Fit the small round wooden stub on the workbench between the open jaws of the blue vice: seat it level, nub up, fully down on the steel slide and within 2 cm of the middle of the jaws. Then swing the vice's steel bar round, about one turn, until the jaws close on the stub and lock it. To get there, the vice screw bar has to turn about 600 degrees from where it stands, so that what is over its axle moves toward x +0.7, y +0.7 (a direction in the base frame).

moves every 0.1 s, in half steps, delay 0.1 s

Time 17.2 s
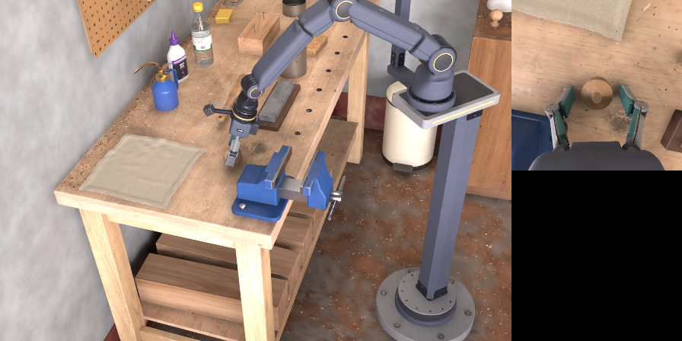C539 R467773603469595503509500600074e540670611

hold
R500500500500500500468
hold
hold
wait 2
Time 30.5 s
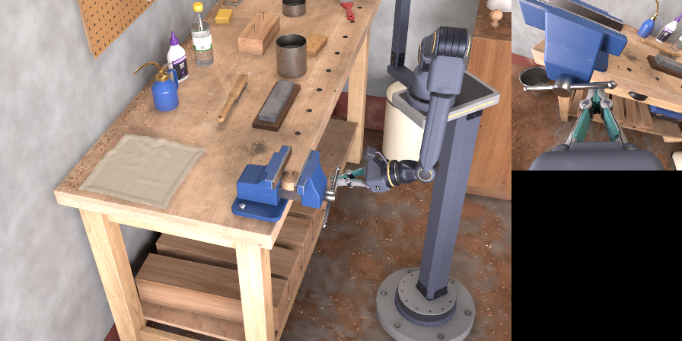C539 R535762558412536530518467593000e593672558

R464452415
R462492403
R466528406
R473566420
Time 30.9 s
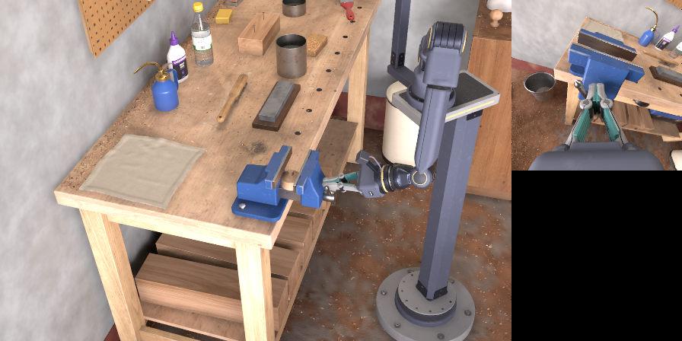C539 R528756543412535533522466592000e591670560

R487592453
R500602496e490578467
R514594531e496558477
R529568568e507522490
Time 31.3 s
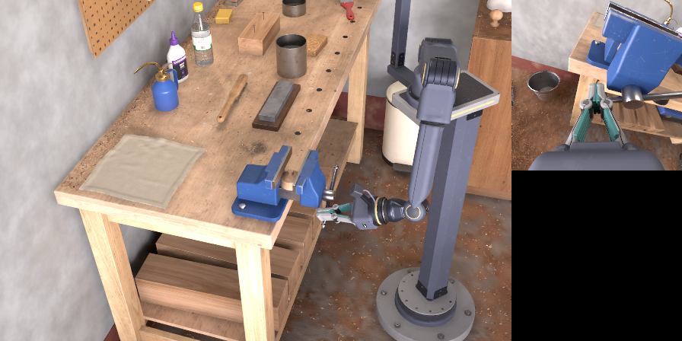C539 R525773536411533532521467592000e588687551

R536532594
R537494602
R534468599
R523434580
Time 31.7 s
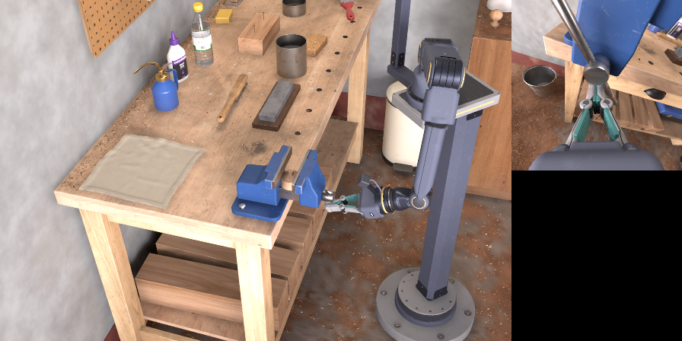C539 R532777553411535529518468593000e591686551

R508408538e498412549
R493404494e490422551
R478418457
R466440425
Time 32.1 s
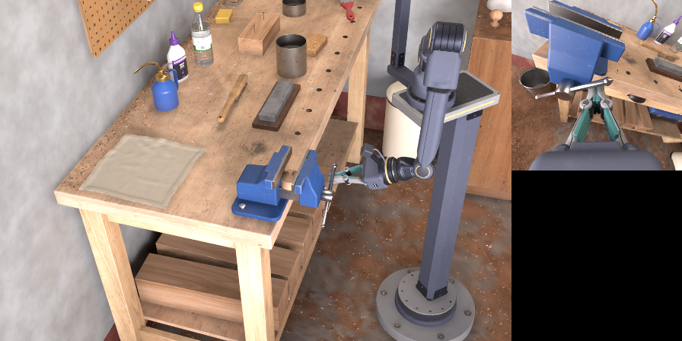C539 R533760558412536531519467593000e592670560

R461472405
R465514404
R469548413
R481574434
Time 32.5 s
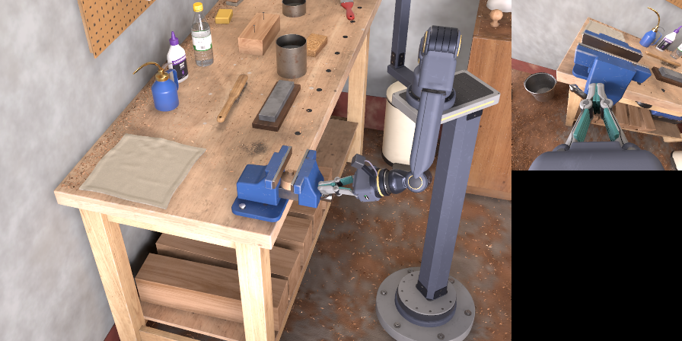C539 R525757540412534533521467592000e589672559

R493586470
R501578493
R506556504
R507532506
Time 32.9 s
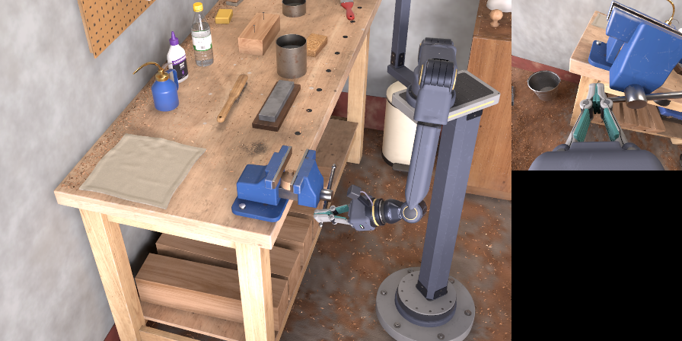C539 R523773535412534532521467592000e587687551

hold
hold
hold
R501502502
R502506504
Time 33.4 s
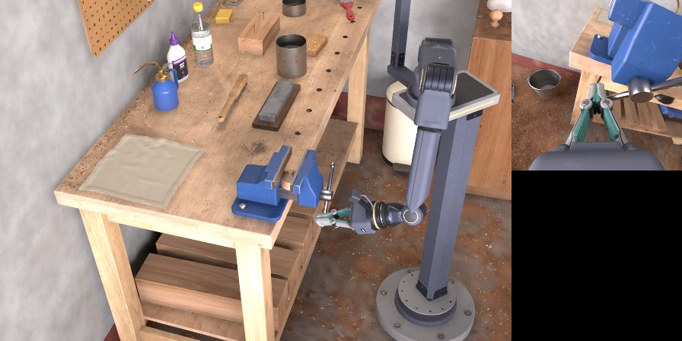C539 R524775535411535531520468593000e587690550

R501510506
R501512506
R503510507498500501500
R504510509
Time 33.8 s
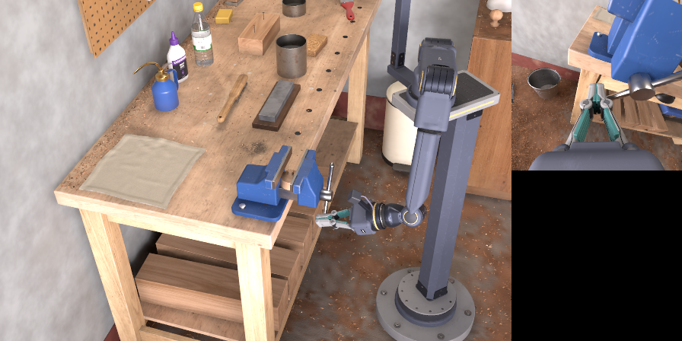C539 R524777536411535531520468593000e587691550

R504510509
R502508510
R502508510
R502506510
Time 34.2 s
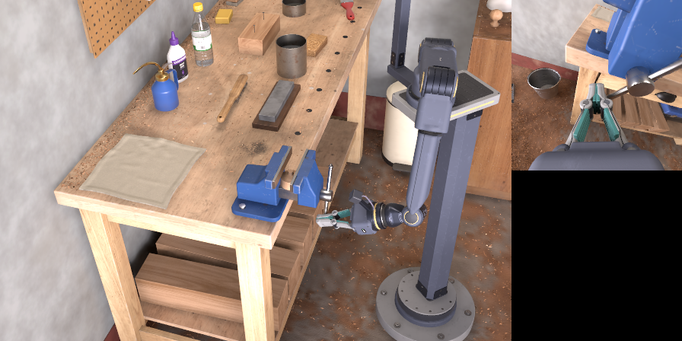C539 R525778538411534531520469593000e588691550

R503506512
R503506512
R503506512
R504506514
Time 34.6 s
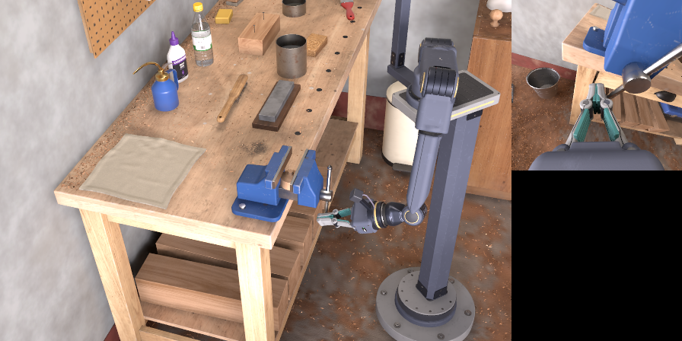C539 R525779540411534530520469593000e588691550

R504506514
R505504515
R506504517
R506504517502502499500
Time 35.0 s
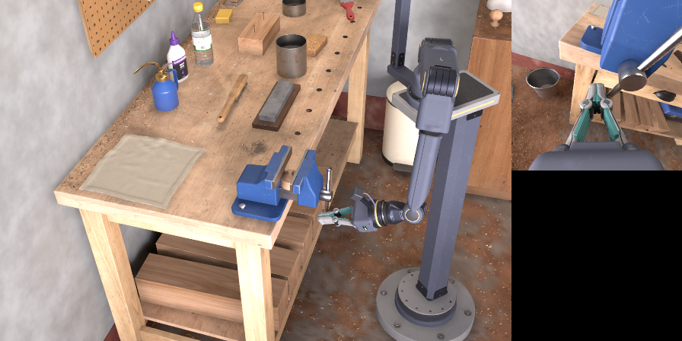C539 R526780541411534530519469593000e588691550

R506502519
R507502521e495496502
R507502521
R500500500500500500500
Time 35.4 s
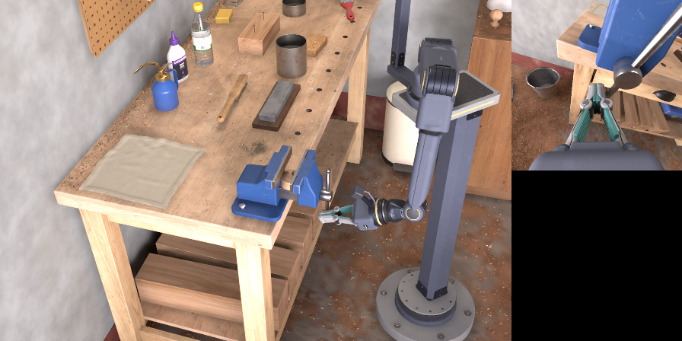C539 R527780543411534529519469593000e588690550

R499500498502502499500
hold
R501500502
hold
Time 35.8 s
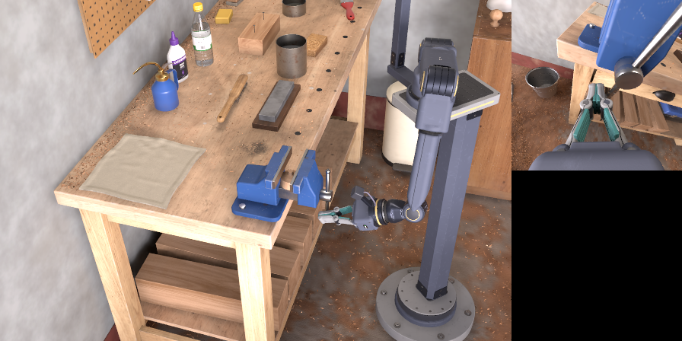C539 R526780543411535530519469593000e588691550

hold
R504500500500502500540
R519492489502502499540
R538482476502502499540
R551474472500500500540
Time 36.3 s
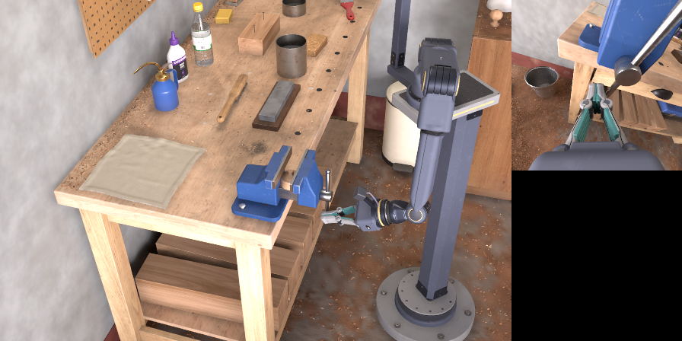C539 R529779541411535531520468593000e588691550

R555468475500500500540e510478507
R553460480500500500540e504472509
R545456484501500502533e503470512
R537462485e496478511
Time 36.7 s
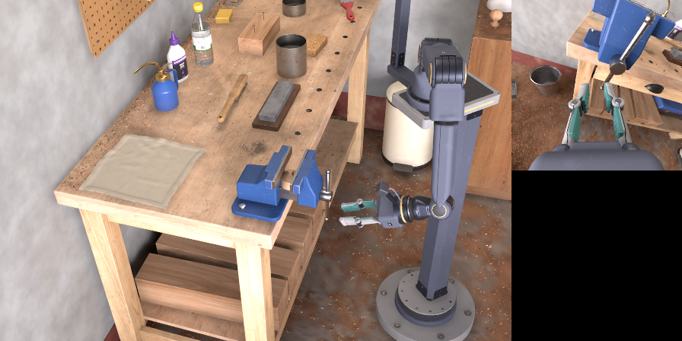C539 R541771536411535531519468593030e592685551

R526470490e497484508
R513484494
R504496498
hold
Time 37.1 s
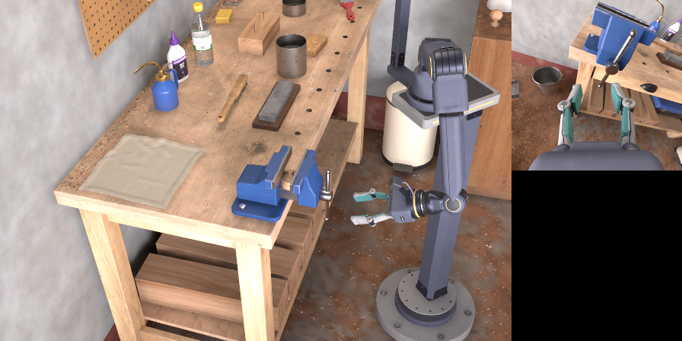C539 R546766534411534531520468593050e592681553

hold
hold
hold
hold
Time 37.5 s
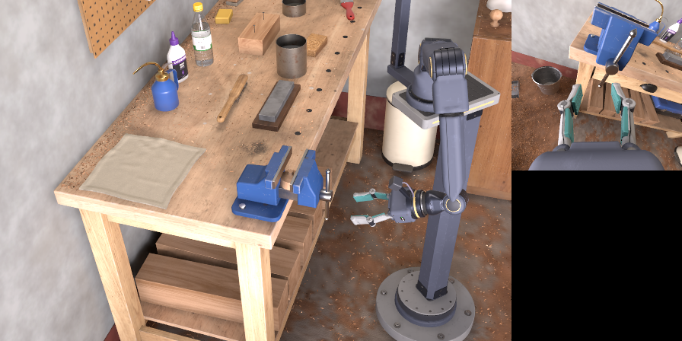C539 R546766534411534531520468593050e592682553

hold
hold
hold
hold
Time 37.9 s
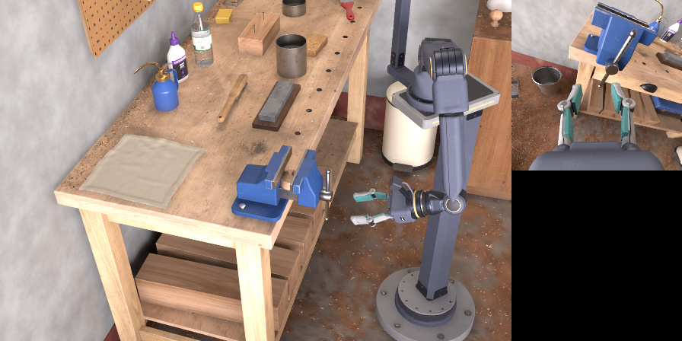C539 R546766534411534531520468593050e592682553

done
